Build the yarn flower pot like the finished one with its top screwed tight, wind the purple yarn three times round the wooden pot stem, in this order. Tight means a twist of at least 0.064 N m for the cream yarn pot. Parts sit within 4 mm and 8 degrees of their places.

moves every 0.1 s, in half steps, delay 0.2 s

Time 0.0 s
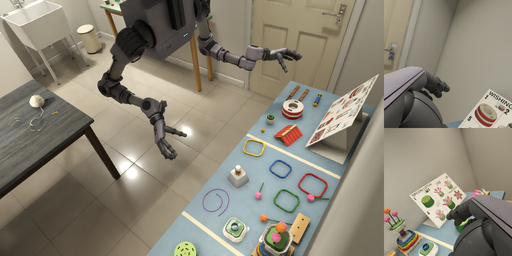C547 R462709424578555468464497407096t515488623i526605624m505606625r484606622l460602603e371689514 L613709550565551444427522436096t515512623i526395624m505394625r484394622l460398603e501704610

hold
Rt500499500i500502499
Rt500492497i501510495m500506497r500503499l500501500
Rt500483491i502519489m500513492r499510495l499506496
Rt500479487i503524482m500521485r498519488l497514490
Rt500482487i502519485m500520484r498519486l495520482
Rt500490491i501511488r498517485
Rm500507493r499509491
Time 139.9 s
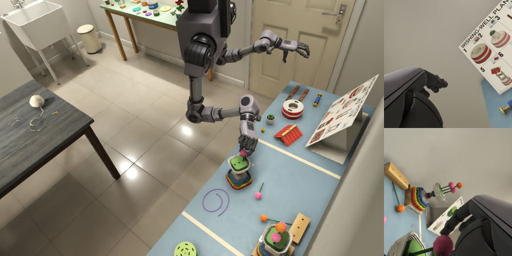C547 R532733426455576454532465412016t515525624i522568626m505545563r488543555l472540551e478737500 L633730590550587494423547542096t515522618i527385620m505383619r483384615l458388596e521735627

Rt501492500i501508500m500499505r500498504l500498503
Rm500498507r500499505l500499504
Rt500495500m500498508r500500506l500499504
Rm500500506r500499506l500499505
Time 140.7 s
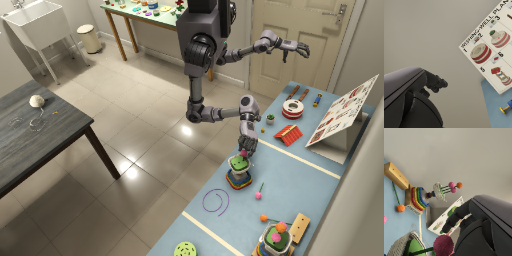C547 R532733426455576454532465412028t515517624i523576626m505544573r489541565l473538558e478737500 L633730590550587494423547542096t515522618i527385620m505383619r483384615l458388596e521735627

R519470511501498498500
R533470509505496496500
R548486498510492490500
R561510481515490483500
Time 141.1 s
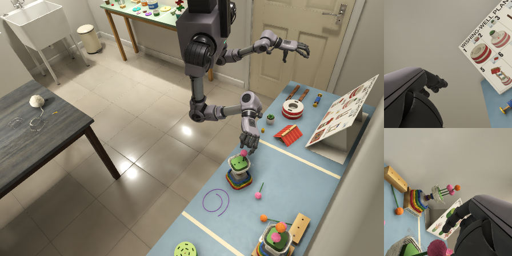C547 R536728428456577454533466412029t515516624i523576626m505544574r489540566l473538559e485738502 L632730591550587494423547542096t515522618i527385620m505383619r483384615l458388596e521735627

R569528464521486478500
R572538454523484475500
R571542448526482475500
R566542447526482475500
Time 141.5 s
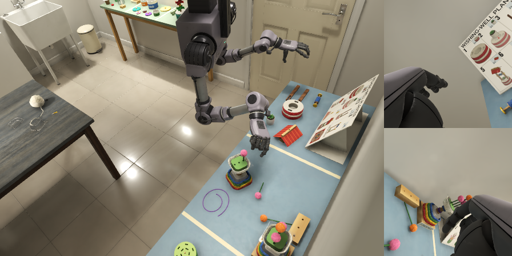C547 R550733422472588462537473411029t515516624i523576626m505544574r489540566l473538559e491737492 L633730591550587494423547542096t515522618i527385620m505383619r483384615l458388596e521735627

R562540446526482475500
R559540444526482475500
R554536443526484475500
R550534445528484476500
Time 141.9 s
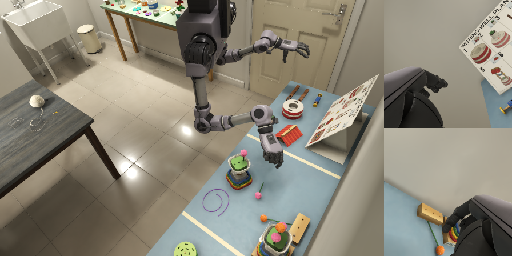C547 R564742411491597476544483412029t515516624i523576626m505544574r489540566l473538559e488732473 L633730590550587494423547542096t515522618i527385620m505383619r483384615l458388596e521735627

R545530446528486476500
R539530447529486474500
R535528449527488473500
R531528451527490473500
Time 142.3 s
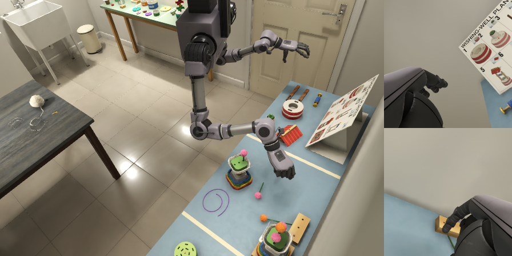C547 R574749401509599496551492414029t515516624i523576626m505544574r489540566l473538559e485724457 L633730590550587494423547542096t515522618i527385620m505383619r483384615l458388596e521735627

R527526453527490473500
R520528455527492473500
R515528459527494470500
R515530463525496469500
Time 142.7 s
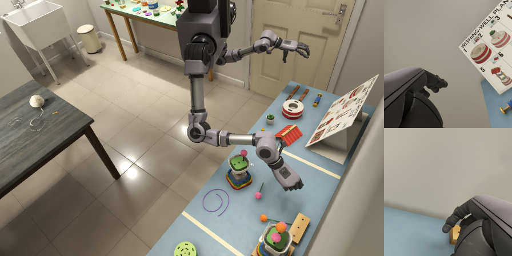C547 R580754392527595516556499417029t515516624i523576626m505544574r489540566l473538559e483717447 L633730590550587494423547542096t515522618i527385620m505383619r483384615l458388596e521735627

R511534468524498468500
R510536473523500469500
R508536479521502471500
R509532484517504473500
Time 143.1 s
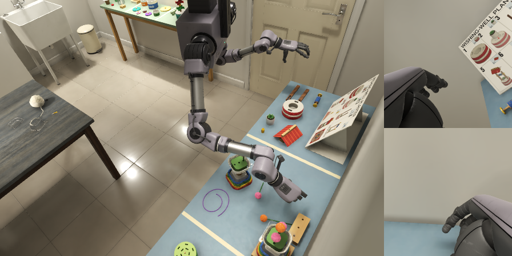C547 R584760386546583533558500418029t515516624i523576626m505544574r489540566l473538559e485714443 L633730590550587494423547542096t515522618i527385620m505383619r483384615l458388596e521735627

R507524490513504480500
R504516495507504488500
hold
hold
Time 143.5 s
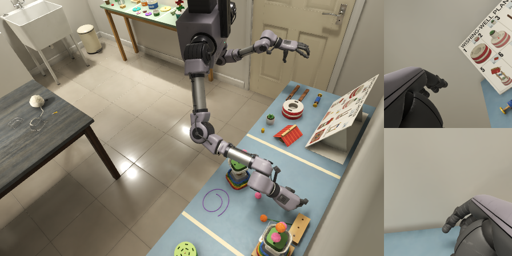C547 R586765384558571539556500417029t515516624i523576626m505544574r489540566l473538559e487713443 L633730591550587494423547542096t515522618i527385620m505383619r483384615l458388596e521735627

hold
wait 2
R500500503
R500502503
hold
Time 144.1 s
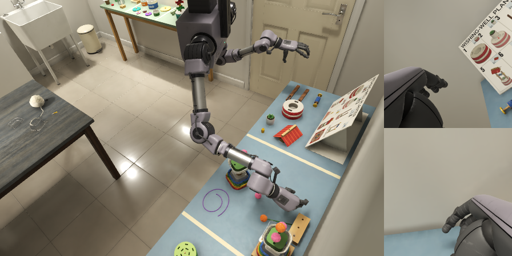C547 R586765384559571539555499417029t515516624i523576626m505544574r489540566l473538559e487713443 L633730590550587494423547542096t515522618i527385620m505383619r483384615l458388596e521735627

R500500500
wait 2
B498499501
B494496504
B487492508
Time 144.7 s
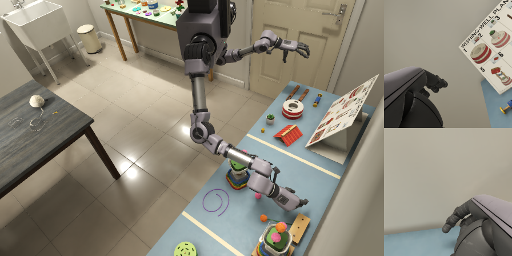C547 R586765384559571539555499417029t515516624i523576626m505544574r489540566l473538559e487714443 L633730591550587494423547542096t515522618i527385620m505383619r483384615l458388596e521735627

B479487513
B472482518
B466478522
B460474526
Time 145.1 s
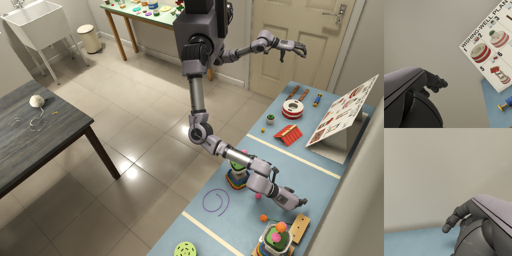C547 R584765385558571540558499418029t515516624i523576626m505544574r489540566l473538559e482714441 L625730593550587496422547540096t515522618i527385620m505383619r483384615l458388596e510735626

B455470530
B450466534
B447464536
B443462538
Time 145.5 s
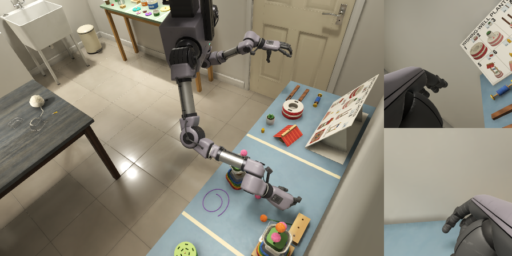C547 R577765388554571545564500423029t515516624i523576626m505544574r489540566l473538559e471714435 L602730598550587499419547534096t515522618i527385620m505383619r483384615l458388596e484735621

B440460540
B439459540
B437457542
B438458541
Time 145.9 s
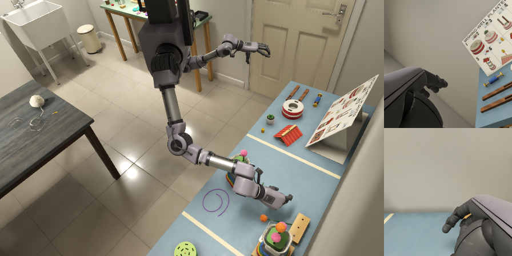C547 R568765390549571550572500430029t515516624i523576626m505544574r489540566l473538559e457714425 L570730602550587505415547525096t515522618i527385620m505383619r483384615l458388596e448735612

B438458541
B439459540
B441460539
B444463537
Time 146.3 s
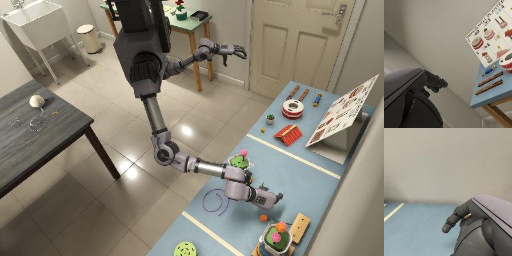C547 R557765391543571556579500439029t515516624i523576626m505544574r489540566l473538559e443714413 L534730602549587511413547515096t515522618i527385620m505383619r483384615l458388596e413735598

B449466534
B454470531
B460473527
B465477523
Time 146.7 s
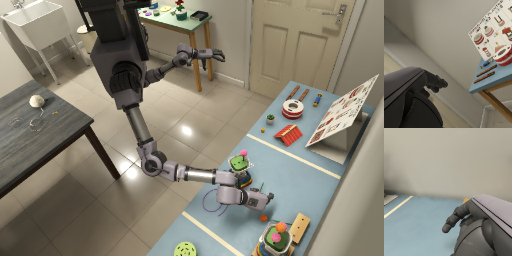C547 R548765391537571560585500448029t515516624i523576626m505544574r489540566l473538559e433714402 L503730598548587516412547506096t515522618i527385620m505383619r483384615l458388596e384735583

B471481519
B477485515
B484490511
B491495506
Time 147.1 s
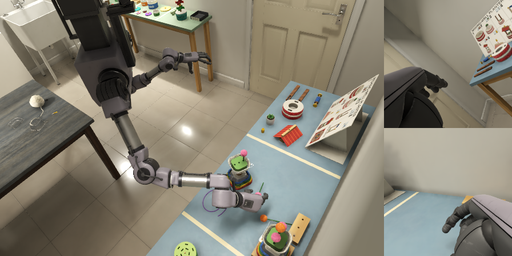C547 R542765391533571562588500453029t515516624i523576626m505544574r489540566l473538559e428714395 L484730594546587519412547500096t515522618i527385620m505383619r483384615l458388596e368735572

hold
hold
hold
hold
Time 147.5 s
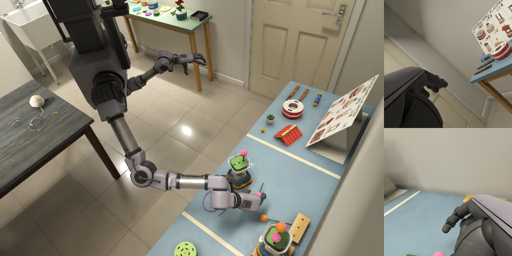C547 R541765391532571563589499455029t515516624i523576626m505544574r489540566l473538559e427714394 L480730594546587520412547499096t515522618i527385620m505383619r483384615l458388596e365735570

hold
hold
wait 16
R503508502
R505518506
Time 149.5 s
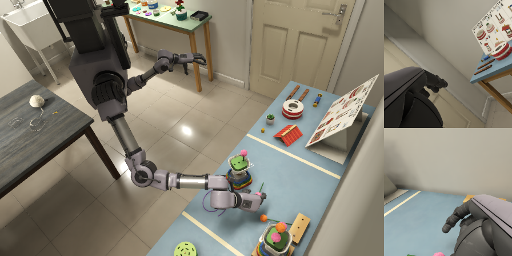C547 R541765391532571563589499455029t515516624i523576626m505544574r489540566l473538559e427714394 L480730594546587520412547499096t515522618i527385620m505383619r483384615l458388596e366735570

R510534513500502500500
R513548517502504501500
R513550517
R510546513
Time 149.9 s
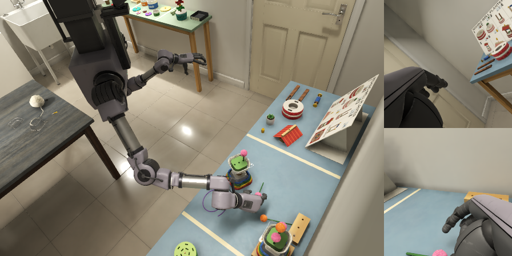C547 R543771393533571563589500454029t515516624i523576626m505544574r489540566l473538559e430716399 L480730594546587520412547499096t515522618i527385620m505383619r483384615l458388596e366735570

R507538508
R505528506500502500500
R502520504
R500512503
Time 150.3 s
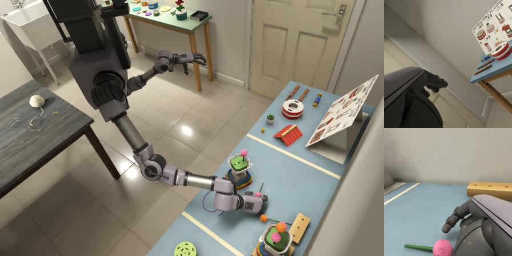C547 R545779395533570563588500453029t515516624i523576626m505544574r489540566l473538559e436716404 L480730594546587520412547499096t515522618i527385620m505383619r483384615l458388596e366735570

R500506500
hold
hold
hold
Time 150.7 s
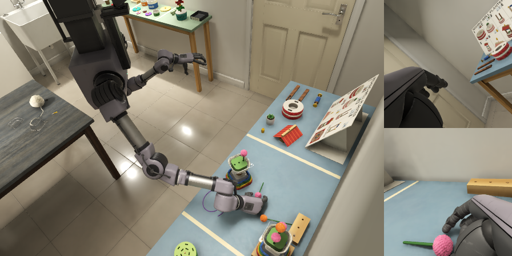C547 R545781396533571562588500453029t515516624i523576626m505544574r489540566l473538559e437716405 L480730594546587520412547499096t515522618i527385620m505383619r483384615l458388596e366735570

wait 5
Rt500503500i500497500
Rt500506500i499493500
R502500501t500510500i499490500
Rt500511500i499489500
Rt500511500i499489500
Rt500502500i500498499
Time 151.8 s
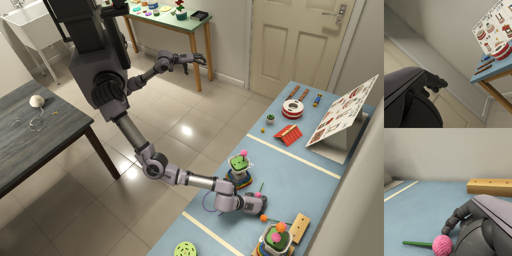C547 R545781396533571562588500453018t515523624i522568626m505544574r489540566l473538559e437716405 L480730594546587520412547499096t515522618i527385620m505383619r483384615l458388596e366735570

Rt501505498i499492497m500500499r500500499l500500499
R500500500t502512496i499486494m500500497r500500497l500500497
R500496500t502517495i499483494
R500488500m500500497r500500497
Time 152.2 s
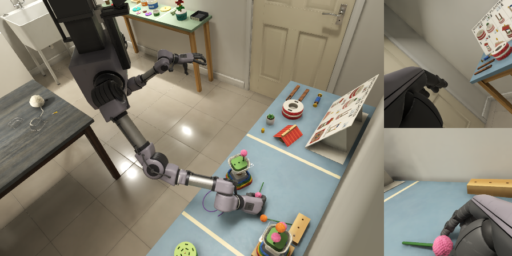C547 R545781396533571562588500453015t515525624i522565625m505544574r489540565l473538559e437716405 L480730594546587520412547499096t515522618i527385620m505383619r483384615l458388596e366735570

R500476500t503517495m500500497r500500497l500500498
R500452500i499484495m500500497l500500498
R500440500t503512497i499488497m500500497r500500497l500500498
R500442500t503509498i499490497m500500497r500501497l500500498
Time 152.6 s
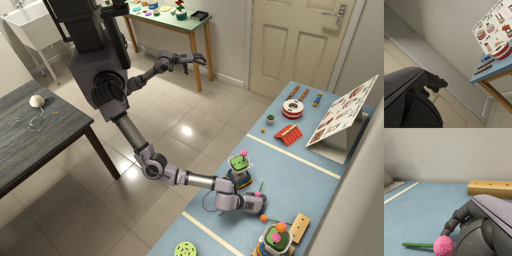C547 R545777396533571562588500453013t513526624i522564625m505544569r489540561l473538556e434717403 L480730594546587519412547499096t515522618i527385620m505383619r483384615l458388596e366735570

R500460500t503511498i499488497m500500497l500501498
R500480500t503510498i499489497m500500497r500501498l500501498
Rt503510498i499490497m500500497r500501498l500501498
hold
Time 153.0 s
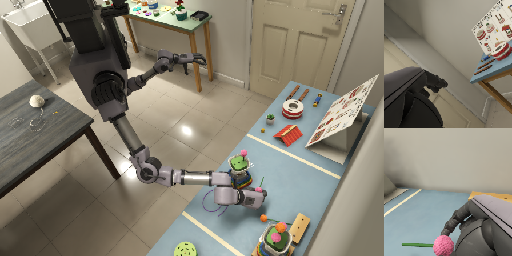C547 R545767396533571562588500453014t514526624i522565626m505544566r488541558l473538553e430716399 L480730594546587519412547499096t515522618i527385620m505383619r483384615l458388596e366735571

Rm500501498r500501499l500501499
hold
hold
hold
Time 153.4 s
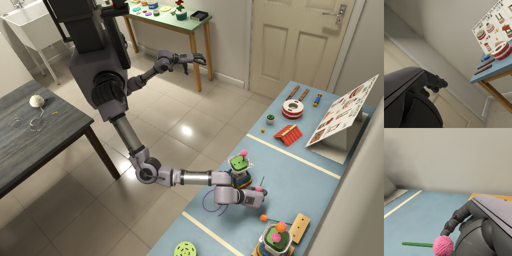C547 R545767396533571562588500453014t515525624i522565626m505545562r488542556l472540551e430716399 L480730594546587520412547499096t515522618i527385620m505383619r483384615l458388596e366735570

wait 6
R502494501496496499500
R502484504491492496500
R505470506482488491500
R504460511476482489500
R505452514472480487500
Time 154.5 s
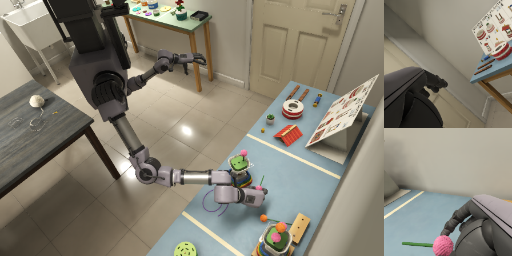C547 R546764396533574559590495457014t515525624i522565626m505545562r488542556l472540551e429716398 L480730594546587519412547499096t515522618i527385620m505383619r483384615l458388596e366735570

R505448514469478485500
R503446512468478486500
R502448514468478486500
R500448513468478486500
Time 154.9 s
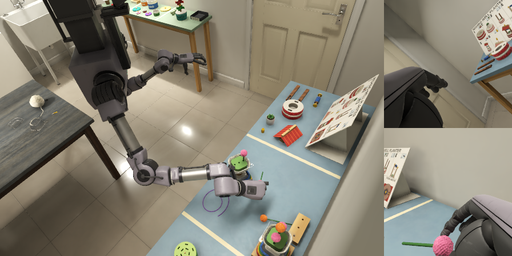C547 R546754398532582547594479474014t515525624i522565626m505545562r488542556l472540551e428715396 L480730594546587519412547499096t515522618i527385620m505383619r483384615l458388596e366735570

R499448514469478485500
R498444513469478485500
R495446514470480487500
R495446514468480486500
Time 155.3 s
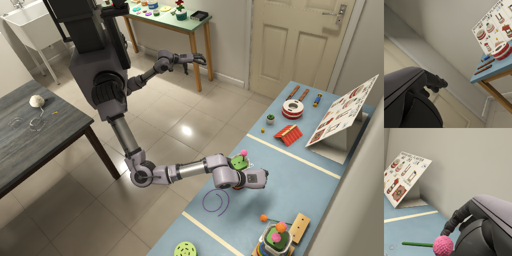C547 R546743401534588532594465495014t515525624i522565626m505545562r488542556l472540551e426713393 L480730594546587519412547499096t515522618i527385620m505383619r483384615l458388596e366735571

R493448512468480486500
R490450513470480487500
R488448513468480486500
R485456517468480489500
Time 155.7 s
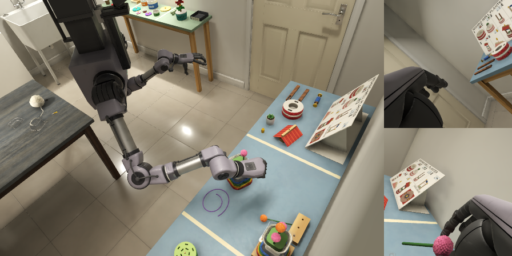C547 R545732403539591516589458517014t515525624i522565626m505545562r488542556l472540551e424710389 L480730594546587519412547499096t515522618i527385620m505383619r483384615l458388596e366735571

R483460517467478491500
R479468519468478493500
R473474520465478494500
R471484523466480495500
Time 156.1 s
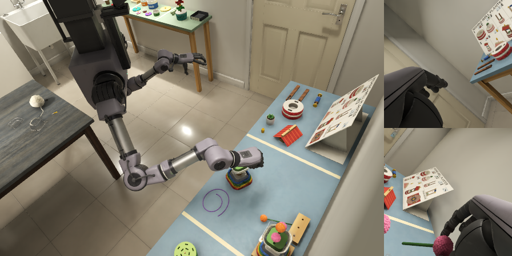C547 R542724406544590501582459540014t515525624i522565626m505545562r488542556l472540551e422707385 L480730594546587519412547499096t515522618i527385620m505383619r483384615l458388596e366735571

R468488526467480498500
R464492528466478499500
R462496531464478501500
R458502533466478502500
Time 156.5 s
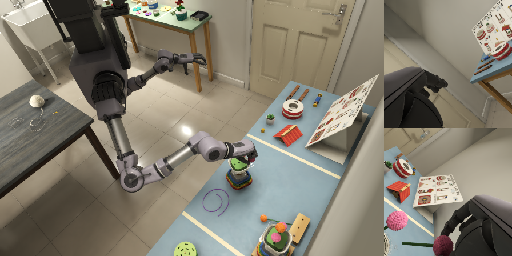C547 R535721410547587485574470560014t515525624i522565626m505545562r488542556l472540551e419706384 L480730594546587520412547499096t515522618i527385620m505383619r483384615l458388596e366735570

R455506537469478502500
R453508537469478502500
R453508537470478503500
R464508528478484503500
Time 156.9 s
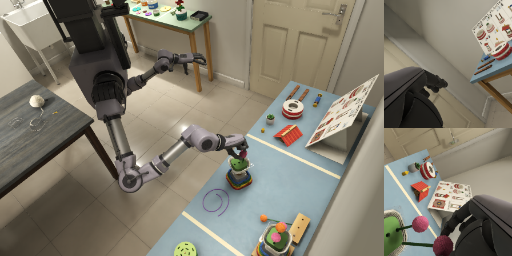C547 R526722417550582472563487576014t515525624i522565626m505545562r488542556l472540551e416710386 L480730594546587520412547499096t515522618i527385620m505383619r483384615l458388596e366735570

R477506518486490502500t502511498i499489497r500501500l500501499
R490504507t502512497
R496500502499498502500
hold
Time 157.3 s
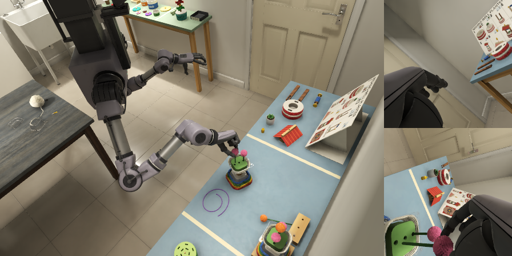C547 R521723421551580467557497582014t515525624i522565626m505545562r488543556l472541551e414714389 L480730594546587520412547499096t515522618i527385620m505383619r483384615l458388596e366735570

Ri499488496
hold
hold
hold
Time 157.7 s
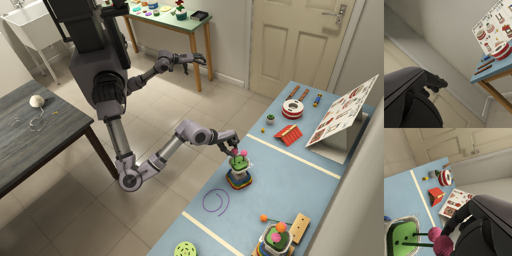C547 R521723421551580468557498582014t515526624i522565625m505545562r488543556l472541550e414713389 L480730594546587520412547499096t515522618i527385620m505383619r483384615l458388596e366735570

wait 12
R500502500
R500504500
R500510500
R500512500
R500516500
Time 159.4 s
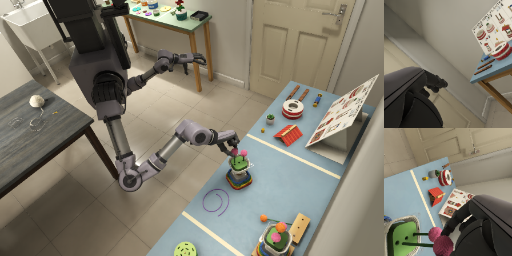C547 R521723421551580468557498582014t515525624i522565625m505545562r488543556l472541550e414714390 L480730594546587520412547499096t515522618i527385620m505383619r483384615l458388596e366735570

R500518500
R500522500
R500522500
R500526500
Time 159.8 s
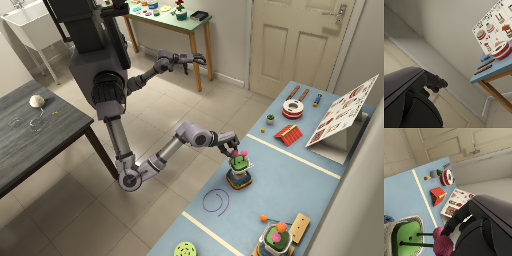C547 R521727421551580468557498582014t515525624i522565625m505545562r488543556l472541550e413716392 L480730594546587520412547499096t515522618i527385620m505383619r483384615l458388596e366735570

R500528500
R500524500
R500516500
R500508500
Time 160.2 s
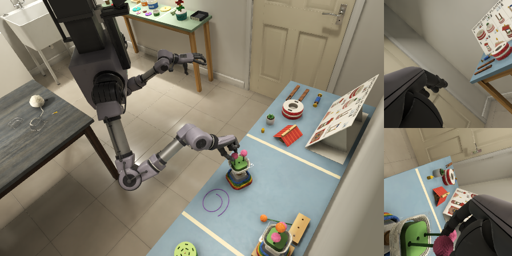C547 R521732421551580468557498582014t515525624i522565625m505545562r488543556l472541550e411719395 L480730594546587520412547499096t515522618i527385620m505383619r483384615l458388596e366735570

hold
hold
Rt504514497i499487496
Rt504516496i499486495
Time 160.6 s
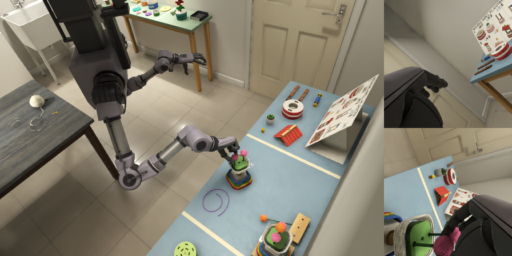C547 R521733421551580468557497582014t514525624i522564625m505545562r488543556l472541550e411719395 L480730594546587520412547499096t515522618i527385620m505383619r483384615l458388596e366735570

Rt504517496i499484495
hold
hold
hold
